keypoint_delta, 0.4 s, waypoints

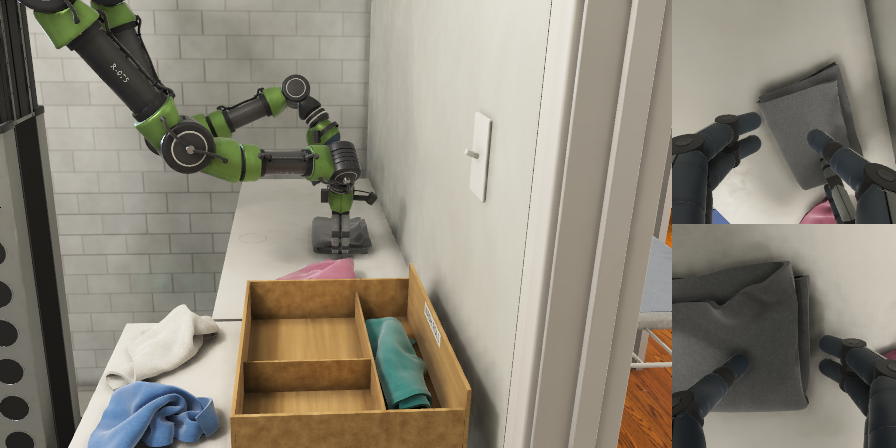R 16 572 1551, 0 99 11, 2 11 -99, 61, tips 0 -40 146, 12 38 147, -12 39 147. L -20 469 1735, 7 100 -3, 90 -7 -44, 40, tips 0 29 145, 12 -28 147, -12 -28 147. Base. Camera 602, 0 32 95, 100 -1 0

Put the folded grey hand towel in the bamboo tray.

R500505500501499505501500496t500500500i500500500 L500500500496500502504500498t500500500i500501500m500500500 B500500500
